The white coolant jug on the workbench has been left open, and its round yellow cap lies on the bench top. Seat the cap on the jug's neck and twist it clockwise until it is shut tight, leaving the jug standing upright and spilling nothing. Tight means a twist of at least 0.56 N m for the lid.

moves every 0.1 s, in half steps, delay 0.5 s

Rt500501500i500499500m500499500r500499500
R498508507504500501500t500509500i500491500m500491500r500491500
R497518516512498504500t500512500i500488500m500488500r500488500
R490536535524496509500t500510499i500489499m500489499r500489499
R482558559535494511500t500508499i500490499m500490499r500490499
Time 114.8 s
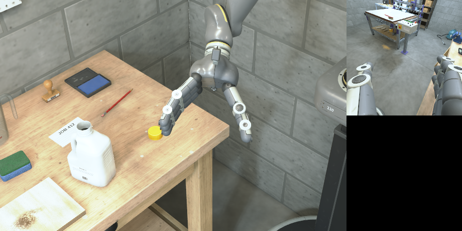C541 R509702467481545413402495519152t500408676i530590678m500590678r470590678e582592519

R475566578542492513500t500507500i500489500m500489500r500489500
R470564586545492515500t500507500i500488500m500488500r500488500
R466558589545492515500t500507500i500488500m500488500r500488500
R467552591545492515500t500508499i500488500m500488500r500488500
R462546595543492515500t500508499i500488500m500488500r500488500
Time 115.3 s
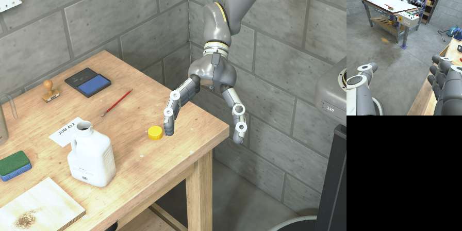C541 R508708473480555419402488516133t500420676i530576678m500576678r470576678e582592519

R460540595542490513500t500509500i500488500m500488500r500488500
R456538597542490511500t500510500i500495500m500495500r500495500
R454534597542490511500t500511500i500496500m500496500r500496500
R453534600539488510500t500511500
R451532599539486508500t500499500i500499500m500499500r500499500
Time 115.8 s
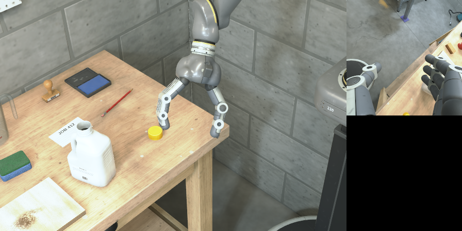C541 R498725497476579444404471499104t500431676i530558678m500558678r470558678e577594520

R448536597538484506500t500506500i500494500m500494500r500494500
R448540597535484503500t500504500i500499500m500499500r500499500
R451550592531482498500
R453562587529480492500i500501500m500501500r500501500
R462580576524478484500t500511499i500495500m500495500r500495500
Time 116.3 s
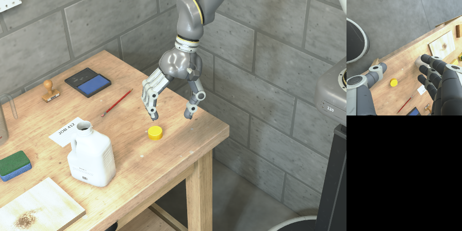C541 R486736525472592473409465476082t500444676i530549678m500549678r470549678e569598522

R475596559518480477500t500503500i500501500m500501500r500501500
R490596541511484475500
R504580524504490475500
R510558511502494480500t500498500i500501500m500501500r500501500
R509536503501496489500
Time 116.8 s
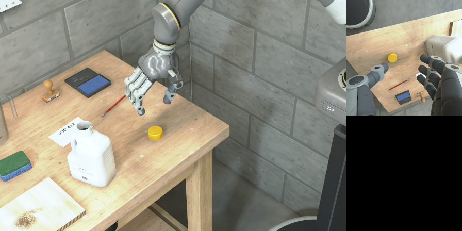C541 R472750551477597495416478451076t500448676i530547678m500547678r470547678e552609523

R506518500500498494500
hold
hold
R500502500t500501500i500499500m500499500r500499500
R501516502t500505500i500495500m500495500r500495500
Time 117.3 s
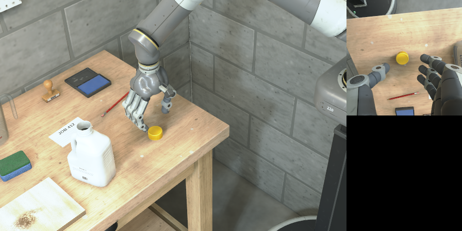C541 R472771559499600500420499441074t500451676i530548678m500548678r470548678e533631524

R501532502
R499546503t500505500i500495500m500495500r500495500
R498550501t500505500i500495500m500495500r500495500
R500542500t500505500i500495500m500495500r500495500
R500530500t500505500i500495500m500495500r500495500
R500518500t500505500i500495500m500495500r500495500
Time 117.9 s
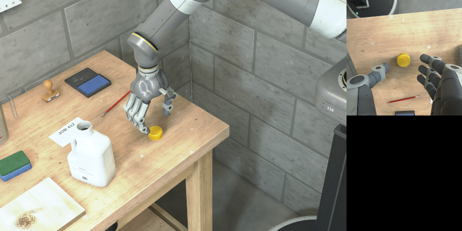C541 R472774560500600500420500440072t500451676i530546678m500546678r470546678e531634524

R500512500i500498500m500498500r500498500
Ri500498500m500498500r500498500
Rt500503500i500498500m500498500r500498500
Rt500504500i500496500m500496500r500496500
Rt500505500i500495500m500495500r500495500
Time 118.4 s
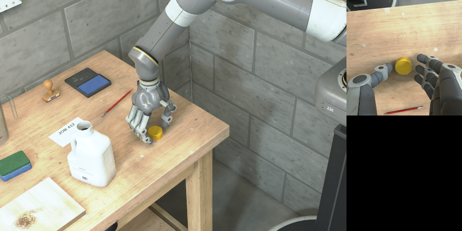C541 R472785560501600500420501440059t500458676i530540678m500540678r470540678e527642526

Rt500506500i500495500m500495500r500495500
Rt500502500i500495500m500499500r500495500
Rt500500499i500495500r500495500
Ri500495500r500495500
Ri500495500r500495500
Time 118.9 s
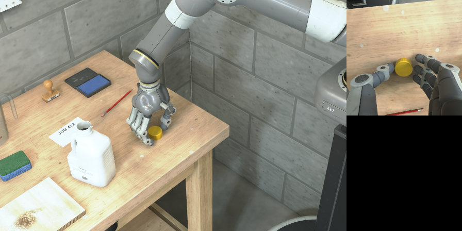C541 R472787560500600500420500440049t500463676i530535678m500535678r470535678e526643527

Ri500495500r500495500
Ri500495500r500495500
Rt500500501i500495500r500495500
Ri500495500r500495500
Ri500495500r500495500
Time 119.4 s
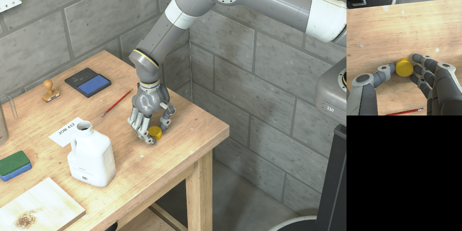C541 R472787560500600500420500440045t500465676i530527678m500533678r470527678e526643527

Ri500495500r500495500
Ri500495500r500495500
Ri500495500r500494500
Ri500495500r500494500
Rt500500499i500495500r500493499
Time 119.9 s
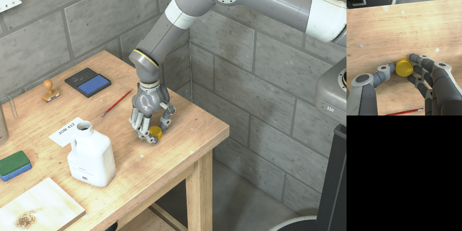C541 R472787560500600500420500440046t500464676i530520678m500533678r470520678e526643527

Ri500495500r500492499
Rt500505499i500500499m500498500r500497499
Rt500509498i500499499m500497499r500497498
Rt500512498i500499499m500496499r500495497
Ri500498499
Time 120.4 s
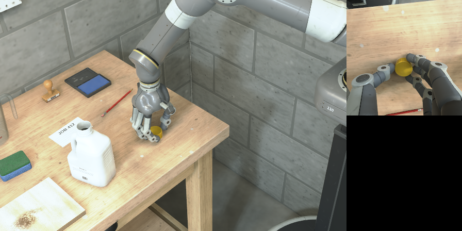C541 R472787560500600500420500440046t500463677i530512678m500533678r470514679e526642527

Rt500506499i500499500r500495498
hold
hold
R500488500
R500470500500498500500
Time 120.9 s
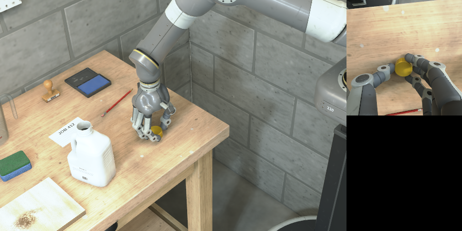C541 R472787560500600500420500440044t500464676i530509678m500531678r470513679e526642527

R499442498500494500500
R499418496500490500500e526448483
R494398494500486500500e533440479
R488386489500484500500t500507498i500499499r500494498
R480384485499482498500t500508498i500498499m500496499
R474388479499482498500r500493497
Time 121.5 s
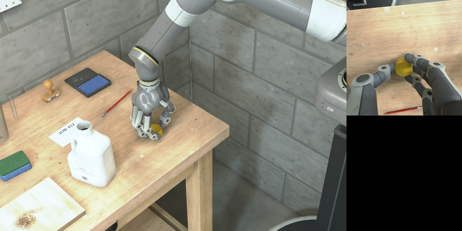C541 R472784560500600500420500440043t500465676i530509678m500532678r470513679e527640526

R462392468499482498500
R453398459499482498500
R439412449502482499500r500494498
R428426442500482500500
R421442433499482498500
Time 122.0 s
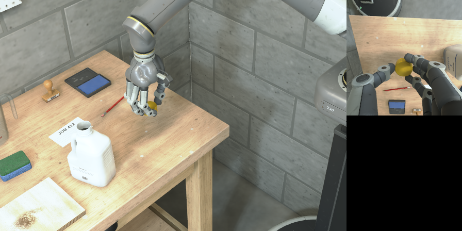C541 R469756558499600500429500430043t500465676i530509677m500532678r470513679e537624522

R415456429499482498500
R410470425500480500500
R410482425500482500500
R418492430500484500500
R428500442499486503500
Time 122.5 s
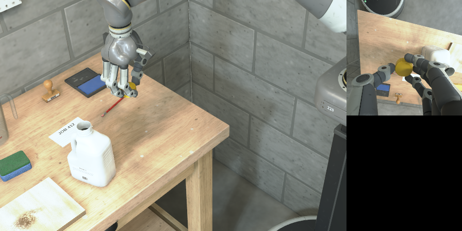C541 R455730546499600500442500419043t500465676i530509677m500531678r470513679e540620516

R450502458499490503500
R470502474
R485502488t500507498i500499499
Rt500506498i500500499m500497499r500495498
Rt500506499
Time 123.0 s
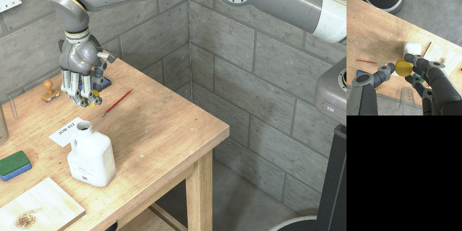C541 R432722526501600501457501410043t500465676i530509677m500531678r470513679e528637512

hold
R502502499t500505499
R507518502i500500501m500498500
R514534504t500504499r500496499
R514548504
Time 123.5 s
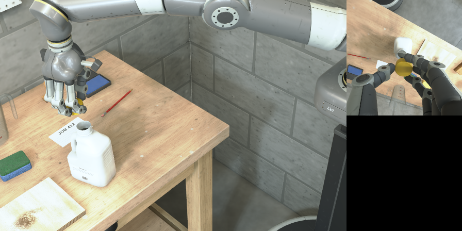C541 R424722519500600500461500408043t500465676i530509677m500531678r470513679e523648511

R509552501
R504546501
R502534499i500501500
R503524501t500503499
R503518501
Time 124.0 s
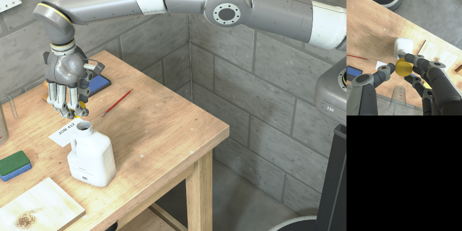C541 R426726520500600500461500408044t500465676i530509677m500532678r470513679e524646511

R500518500
R500518500
R500516500
R500512500500504500500
R500506500500526500500
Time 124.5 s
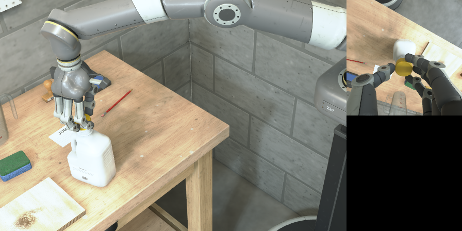C541 R427737520500600500461500408044t500465676i530510678m500532678r470514679e523647510

R500504500500552500500
R500504500500576500500
R500504500500594500500t500504500i500499500e498508475
R500504500500600500500
R500502500500602500500
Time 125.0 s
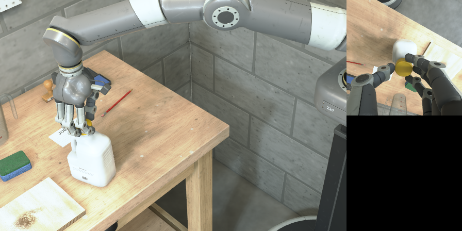C541 R427742520500600500460500409044t500464676i530510677m500532678r470513679e523649510

R500504500499602498500
R500504500499602498500t500504499
R502504499500600500500
R502504499500600500500
R502504499500602500500
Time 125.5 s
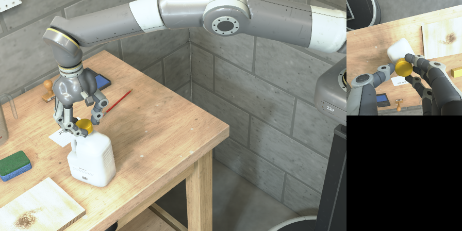C541 R427742520500600500409500459044t500465676i530509677m500532678r470513679e522650506

R502504499500602500500
R502502499500602500500
R502504499500602500500
R502504499500602500500
R502502499500600500500
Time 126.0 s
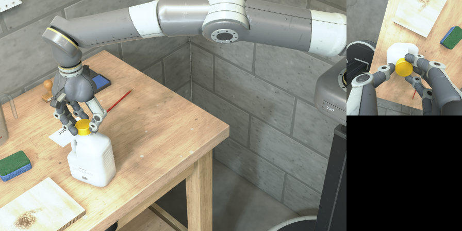C541 R427742520500600500414500551043t500465676i530510678m500532678r470513679e522653502

R502502499500600500500
R502504499500602500500e497520480
R502504499500600500500
R501502497500600500500
R502502499500600500500
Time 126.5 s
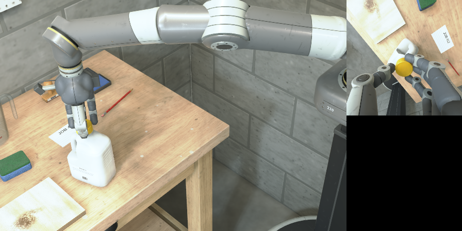C541 R427742520500600500493500600043t500465676i530509678m500532678r470513679e521655497

R501502497500598500500
R501502497500580500500
R501502497500556500500
R501502497500530500500
hold
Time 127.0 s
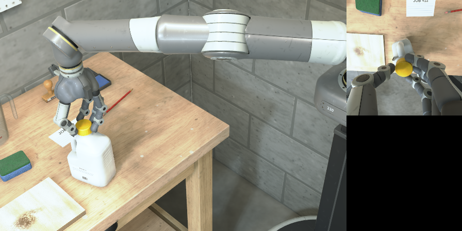C541 R427742520500600500578500563044t500465676i530509678m500532678r470513679e521660493

hold
R501500504477498499500
R501496508453498499500t500503499i500501500r500498499
R499496517438500497500
R498498513434500499500i500502501m500499500
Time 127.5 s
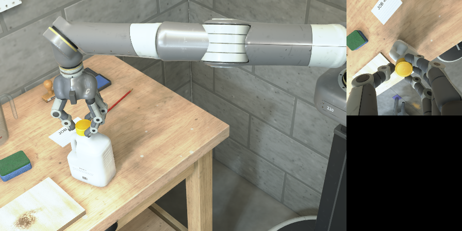C541 R427743520500600501600500505044t500465676i530509677m500532678r470513679e521662490

R499504509452500501500t500503500i500503502
R501512502475500502500
R501510497t500502500
Ri500501500
hold
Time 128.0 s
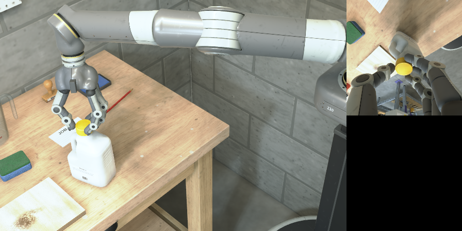C541 R427742521502596473600499503044t500464676i530508676m500532678r470514679e518663506

hold
R501510497t500503499i500499500m500496499r500498499
R501514497499498498500t500512497i500495499m500492498r500494498
R501516497t500522493i500491496m500487496r500489495
R501520497t500529490i500488495m500484496r500487494
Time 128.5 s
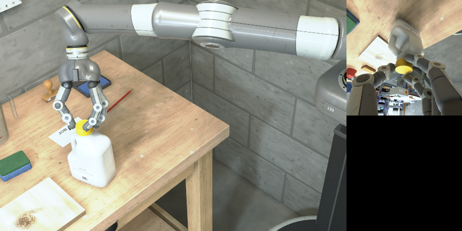C541 R427743523501588452600501503044t500465676i530510677m500532678r470511678e517668520

R503528497r500487494
R503536497m500486497
R505546496
R505552496
R504556494
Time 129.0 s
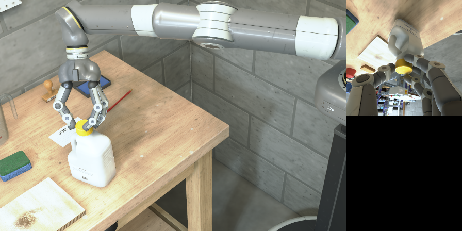C541 R427743523502587451600500503042t500466675i530508677m500531678r470510677e517670521

R506558494505500496500
R508558491505508496500
R510556491504516494500
R511556488504526494500e498482442
R510556486504534494500e501478428
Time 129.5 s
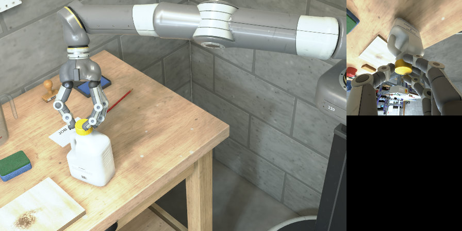C541 R427743523500587450600502503040t500465675i530505675m500529677r470509676e517670522

R510556484504536494500
R508556480504538494500
R506556481504538492500
R504556482504538492500
R503556482504536494500
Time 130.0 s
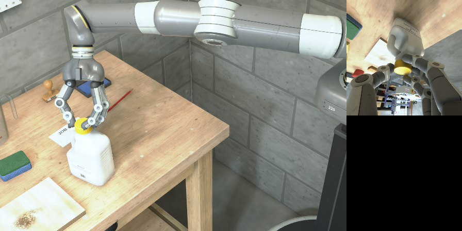C541 R427743524493586450599502490040t500464675i530504674m500527677r470508675e518664515

R501556485504532494500
R498556488504520494500
hold
hold
hold
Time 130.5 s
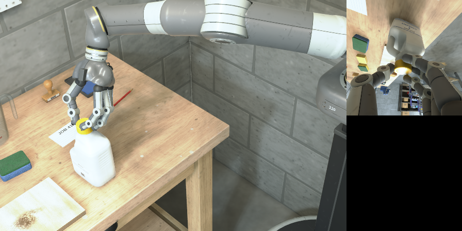C541 R429744523477586455590501456040t500464675i530503673m500527677r470509676e521654501

R496554489504516494500
R498554488504532494500
R498554488506538494500
R497554491506536492500
R498554494504524492500
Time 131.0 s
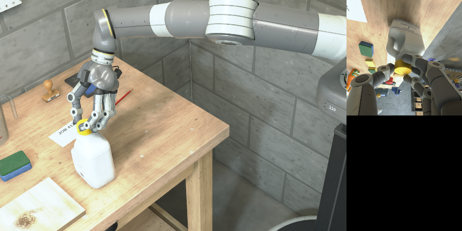C541 R430744522470586458582501443040t500464675i530503673m500528677r470509675e523651495

hold
hold
R497536499t500523493i500496499m500491498r500490497
R497520499t500508498i500499499m500497499r500496499
R497514499506504494500t500499500i500501500m500501500r500501500
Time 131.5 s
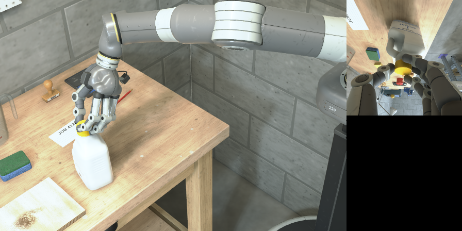C541 R430744521461586466567500426040t500465675i530503674m500528677r470510676e526649486

R497512499t500498500i500502500m500501500r500502500
R500508500t500496500i500503500m500502500r500503500
R498504501t500496500i500504500m500503500r500505501
R500502500t500495500i500520503m500505500r500517502
R500498500i500524504m500506501r500521503
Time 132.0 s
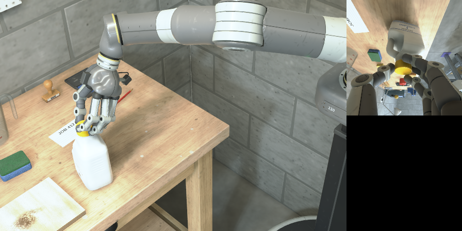C541 R429743521461586467564500423041t500465675i530503674m500529677r470510676e527648485

R501494497t500492501i500536504m500512501r500533502
R502488499t500496501i500522502m500506501r500518501
R503476501503500501500t500489500i500518501m500511500r500514500
R504458501504502507500t500483500i500517500m500516500r500514500e520476477
R515434495515506520500t500487500i500514500m500512500e548452440
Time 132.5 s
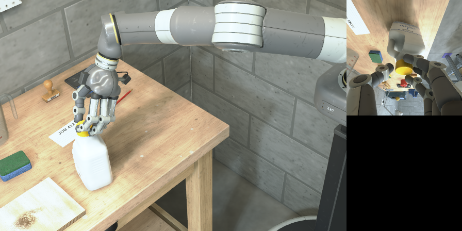C541 R429743521462587469563500422050t500460675i530508673m500534677r470514675e527648484

R531418492526510534500t500494500m500505500e576432412
R547414491528512539500t500500499r500503500e596430403
R559422493528512541500t500501500e608422424
R562436496527512537500e611414455
R558458498522510528500e590432474
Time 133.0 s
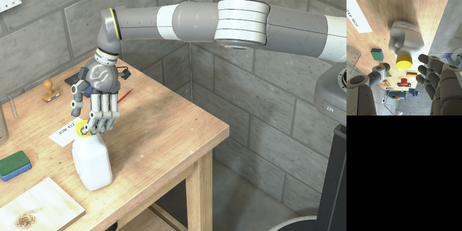C541 R429739521461587470563501422071t500451676i530543678m500546678r470544678e530645482

R546476498515508520500e559470474
R521492499
hold
hold
hold
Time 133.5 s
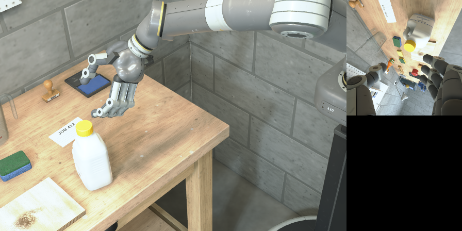C541 R441716519430571496547541422088t500443676i530554678m500555678r470554678e556624462

R491502499503488489500t500505500i500495500m500495500r500495500e491476543
R479500501505478477500t500512500i500488500m500488500r500488500e477474563
R470502510503470472500t500512500i500488500m500488500r500488500e452504547
R466514507501460466500t500506500i500496500m500496500r500496500e432526548
R465524503500456462500t500503500i500498500m500498500r500498500e420536562
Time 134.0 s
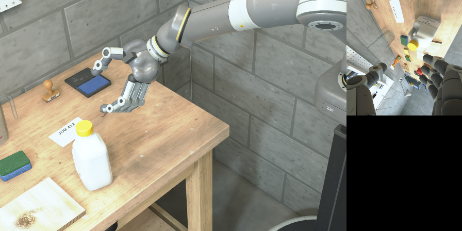C541 R447713520424565503540550423088t500443676i530554678m500555678r470554678e564620459

R466526507499456465500t500505500i500496500m500496500r500496500
R469532508494458470500t500503499i500499500m500498499r500499500
R470536506492458475500t500502500i500499500m500498500r500499500
R470538504490458476500t500502500i500499500m500499500r500499500
R472538505489464480500i500498500m500498500r500498500
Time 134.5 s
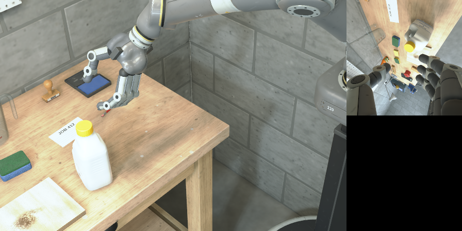C541 R443713520436577492561544434068t500453676i530544678m500544678r470544678e554619471

R478536505489472487500t500503500i500499500m500499500r500499500
R484532501488476489500t500501500i500499500m500499500r500499500
R485530501489478491500i500499500r500499500
R482532504489478493500
R482532504489478491500
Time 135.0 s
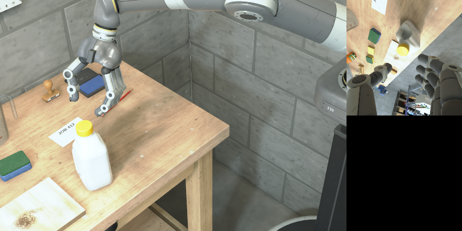C541 R434723520473591468594517469061t500457676i530542678m500541678r470542678e533634491

R488534502491484492500t500501500
R494538500t500504500i500498500m500498500r500498500
R499534498498498501500t500501500i500500501m500499500r500500501
R501526497t500503500i500498500m500498500r500498500
R498514501i500497500m500498500r500497500
